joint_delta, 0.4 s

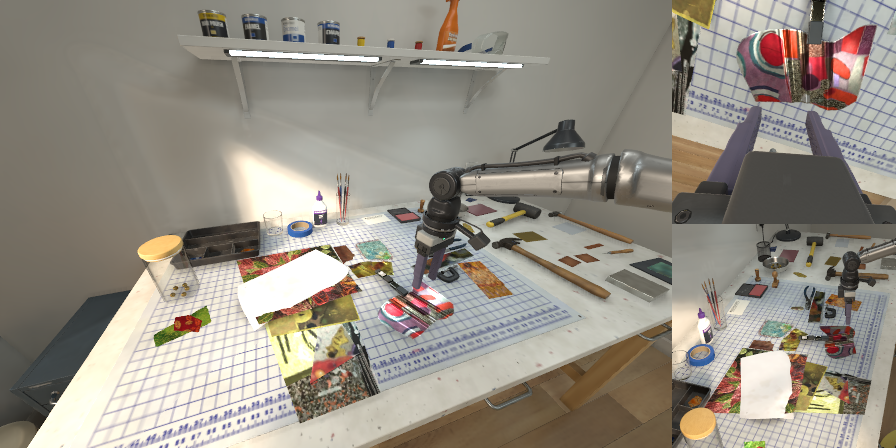R joints -20 15 11 81 0 73 5, 413 153 150, 0 0 -100, 26 -97 0, 46. Camera 87 474 530, 83 -25 -49, -29 -96 0

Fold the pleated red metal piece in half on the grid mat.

R445519534521503426397500
